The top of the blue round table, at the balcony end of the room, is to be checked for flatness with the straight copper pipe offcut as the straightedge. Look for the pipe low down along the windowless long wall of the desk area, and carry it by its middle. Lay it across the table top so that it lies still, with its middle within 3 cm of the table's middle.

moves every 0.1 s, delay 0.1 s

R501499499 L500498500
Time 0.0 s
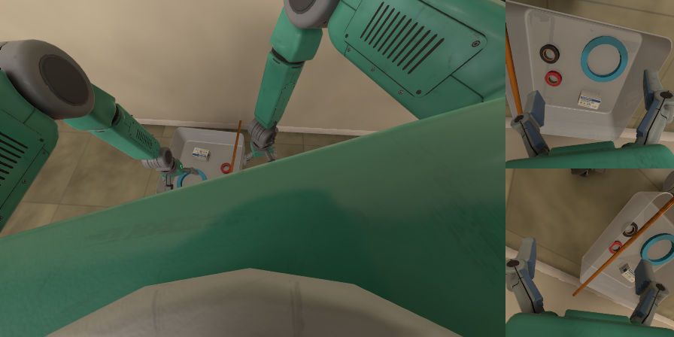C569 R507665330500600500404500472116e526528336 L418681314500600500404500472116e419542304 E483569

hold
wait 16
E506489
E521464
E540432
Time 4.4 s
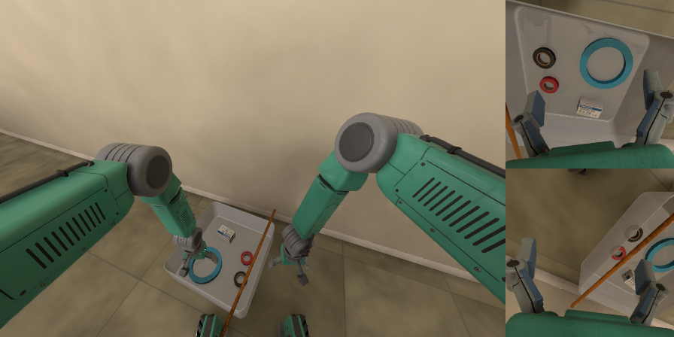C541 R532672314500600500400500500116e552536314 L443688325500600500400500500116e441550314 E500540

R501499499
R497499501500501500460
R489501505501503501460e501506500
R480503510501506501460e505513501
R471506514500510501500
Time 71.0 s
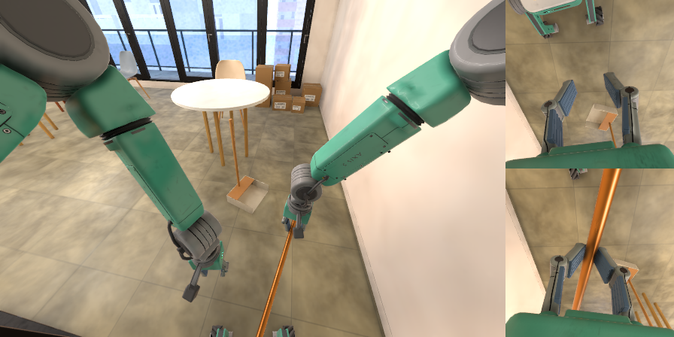C540 R531624326500600501409500542014e574499309 L470631297500600500400500500040e439499308 E500540

B524498517
B531498522
B538497528
B545497532
B551497537
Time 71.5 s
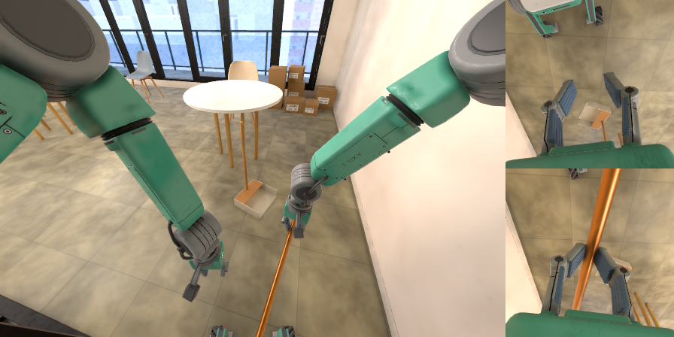C540 R531625327500600501409500542014e574500309 L470631297500600500400500500040e439499308 E500540

B556497541
B561497544
B565497547
B568497550
B571497552
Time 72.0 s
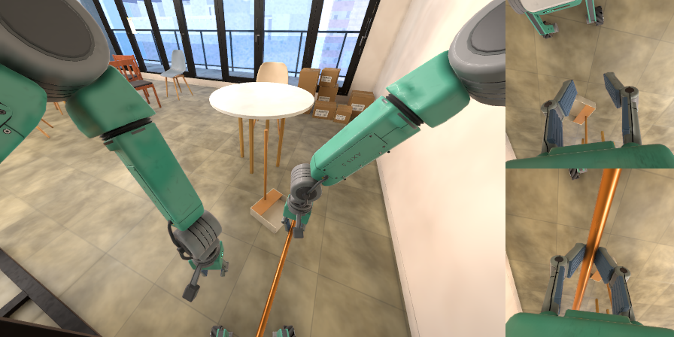C540 R531625326500600500409500542014e574500308 L470631297500600500400500500040e438499307 E500540

B573497553
B574497554
B574497554
B574496554
B572496552
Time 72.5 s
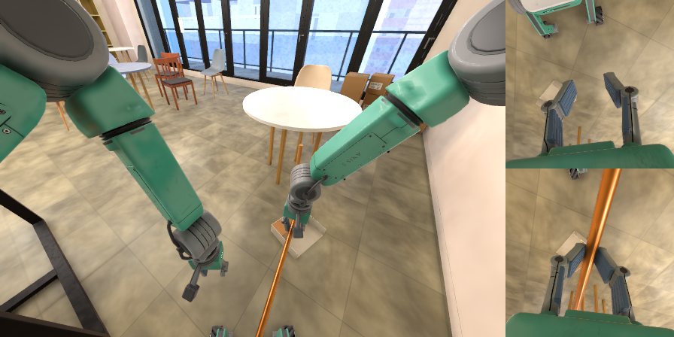C541 R530625326500600500409500542014e575500303 L469631297500600500400500500040e440499305 E500540

B570497551
B567497549
B563497546
B559497543
B554497539
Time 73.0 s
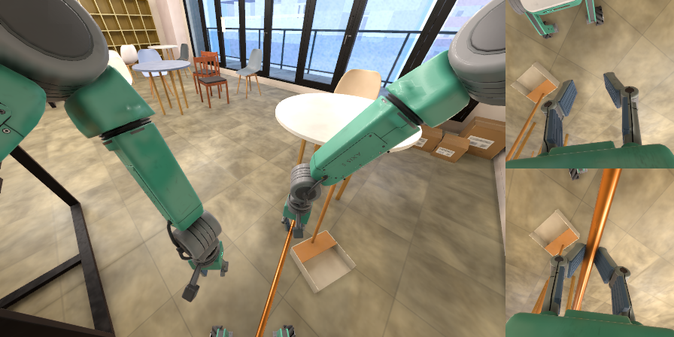C541 R530625326500600500409500542014e575499304 L470631297500600500400500500040e439499305 E500540

B548497535
B542497531
B535498526
B527498520
B520499515
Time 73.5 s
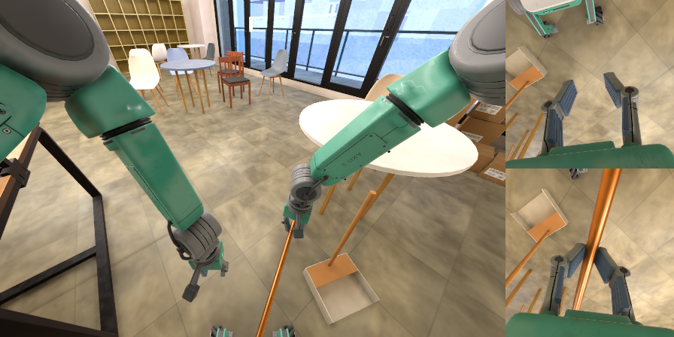C541 R531625326500600500409500542014e574499307 L470631296500600500400500500040e439499307 E500540

B513499510
hold
hold
hold
hold
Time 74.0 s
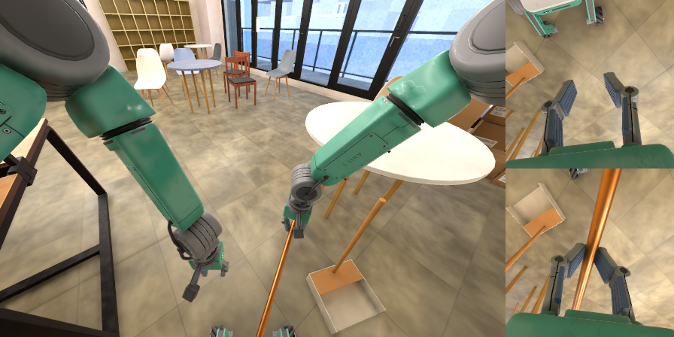C540 R531625326500600500409500542014e574499308 L470631297500600500400500500040e439499308 E500540

hold
hold
hold
hold
R500497499
R500493499e502498501 L499494499e501496500
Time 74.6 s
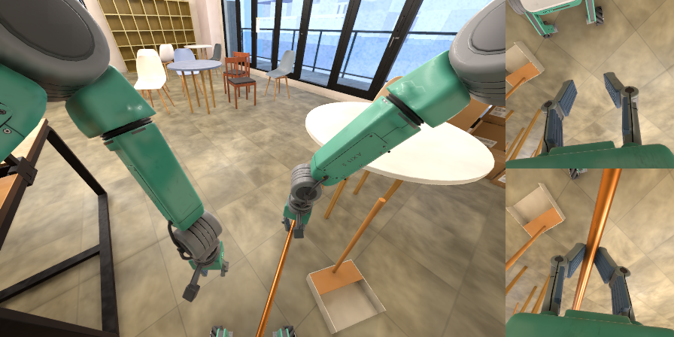C541 R531625326500600500409500542014e575500308 L470631297500600500400500500040e439499307 E500540

R500486499e502490501 L499486499e501488500
R499477499e501482501 L500478499e501480500
R499472499e502477500 L500473498e501475499
R499469499e504476499 L500471498e501473498
R500473498e503479500 L499475498e500476499
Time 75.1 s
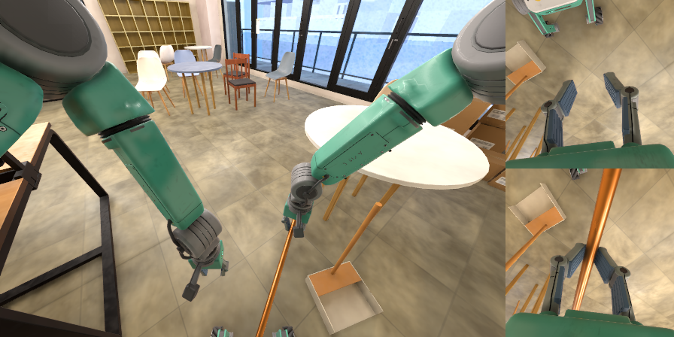C541 R531623326500600500409500542014e575499308 L470630297500600500400500500040e439497306 E500540

R500476499e502481501 L499478499e500479500
R500478499e501482501 L499479499e500480501
R499477499e502481501 L500478499e500480500
R500477499e502482501 L500479498e501480500
R500480499e500484502 L499482498e501483502
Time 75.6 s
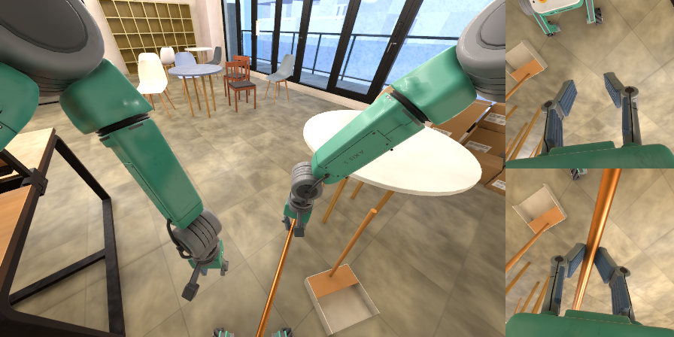C540 R531623326500600500409500542014e575499308 L470630297500600500400500500040e439498306 E500540

R500487499e498489503 L499488499e500490504
L499495499
hold
hold
hold
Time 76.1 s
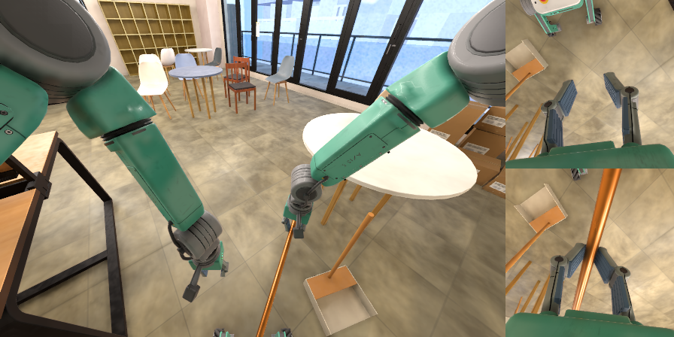C541 R531625326500600500409500542014e575500308 L470631297500600500400500500040e439499307 E500540

hold
B501500500
B505500501
B511500503
B517500505
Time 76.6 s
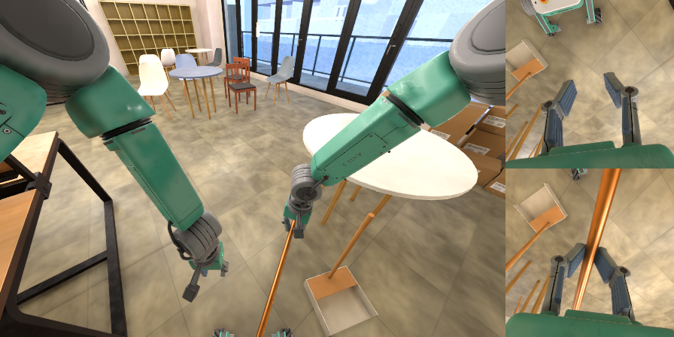C540 R531624327500600501409500542014e574500309 L470631297500600500400500500040e439499308 E500540

B523500507
B530500509
B536501510
B541501512
B545501513
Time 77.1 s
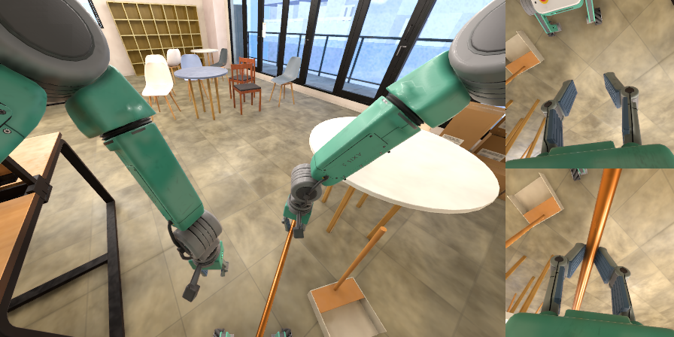C540 R531625326500600500409500542014e575500306 L470631297500600500400500500040e439499305 E500540

B550501515
B555501516
B560501518
B564501518
B567501519
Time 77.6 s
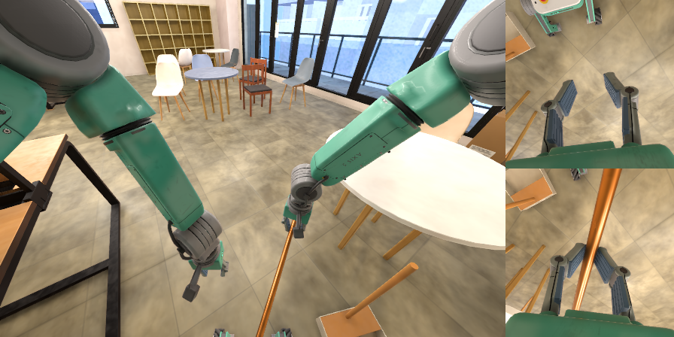C540 R531625326500600500409500542014e575500304 L470631297500600500400500500040e439499304 E500540

B569501520
B572502521
B574502522
B575502522
B575501522
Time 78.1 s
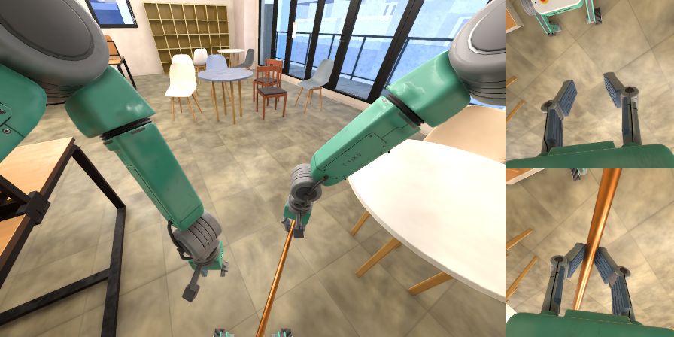C541 R531625326500600500409500542014e574500308 L470631297500600500400500500040e439499307 E500540

B576502522
B577502522
B576502522
B574501522
B572501521
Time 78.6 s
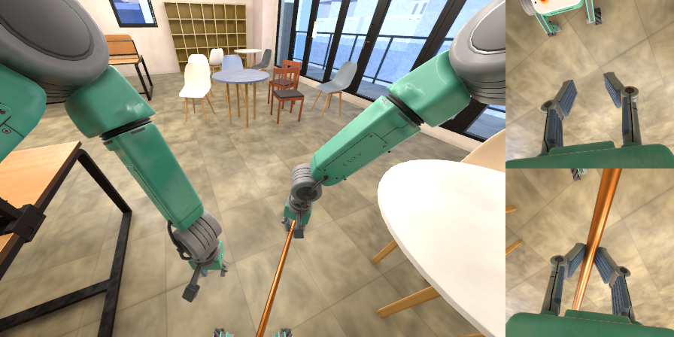C541 R531625326500600500409500542014e574499308 L470631297500600500400500500040e439499307 E500540

B571502521
B568502520
B565501519
B560501517
B557501516
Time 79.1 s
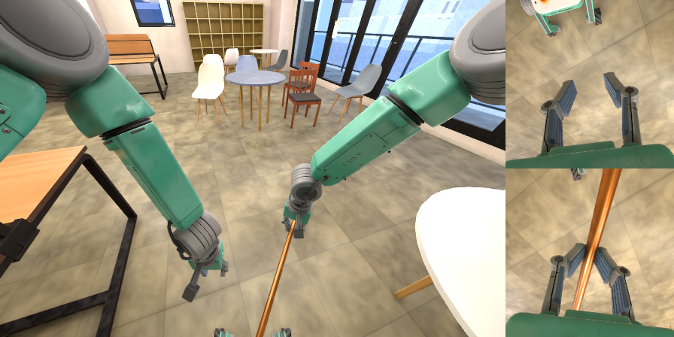C541 R531625326500600500409500542014e574499307 L470631297500600500400500500040e439499307 E500540

B552501515
B548500514
B542501513
B537501511
B532501509
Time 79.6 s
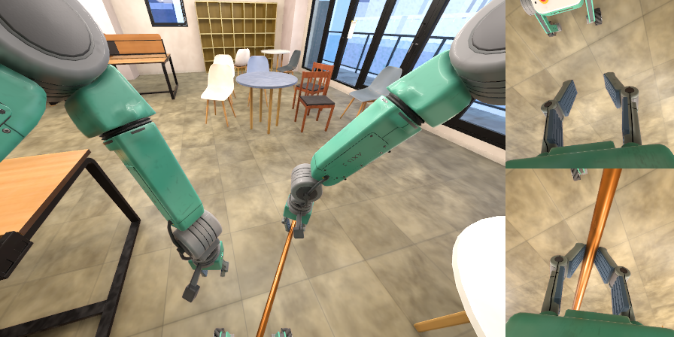C541 R531625326500600500409500542014e575499306 L470631296500600500400500500040e439499305 E500540

B526500508
B520500506
B513500504
B507500502
B503500501
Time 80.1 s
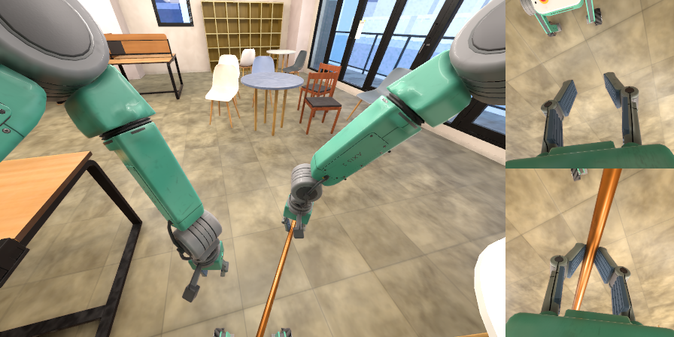C541 R531625326500600500409500542014e575499307 L470631296500600500400500500040e439499307 E500540

B505500500
B510500500
B517500499
B523500499
B529500500
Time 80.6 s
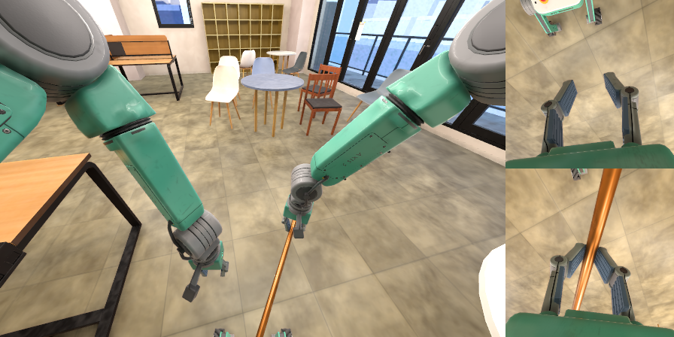C540 R531625327500600501409500542014e575500309 L470631297500600500400500500040e439499308 E500540

B534500500
B539500500
B544500499
B550500499
B554500499
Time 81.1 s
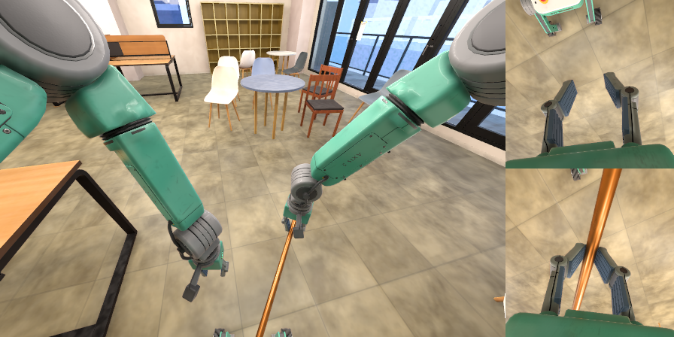C540 R531625327500600501409500542014e575500306 L470631297500600500400500500040e439499305 E500540

B558500500
B561500499
B565500499
B568500499
B571500500
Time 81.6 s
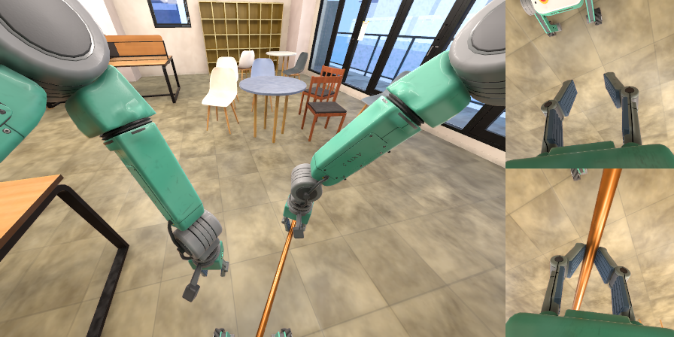C540 R531625326500600500409500542014e575500308 L470631297500600500400500500040e439499308 E500540

B572500499
B574501499
B576501499
B577500499
B577500499
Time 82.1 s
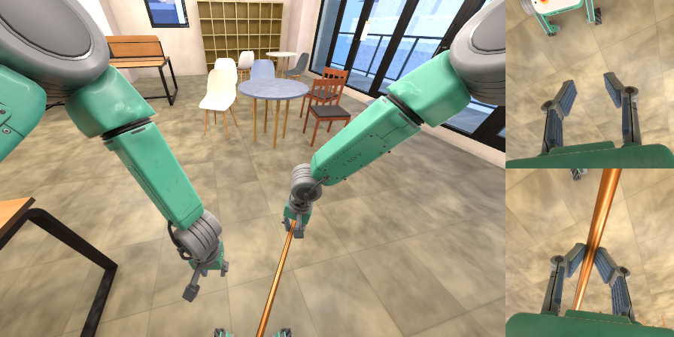C540 R531625326500600500409500542014e575499304 L470631297500600500400500500040e439499303 E500540

B577500499
B576500499
B575500499
B573500499
B571500499
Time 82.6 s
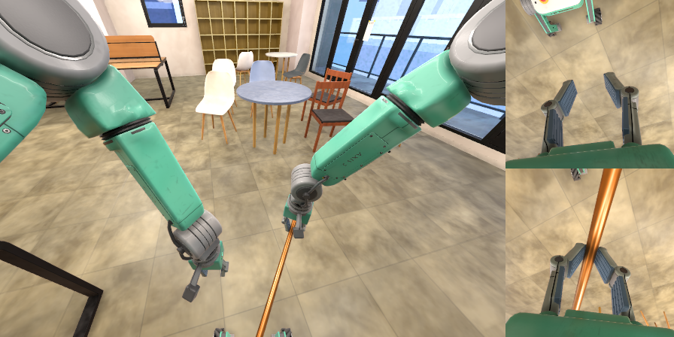C541 R531625326500600500409500542014e575499308 L470631297500600500400500500040e439499307 E500540

B569500500
B567501500
B563500499
B560500499
B555500499
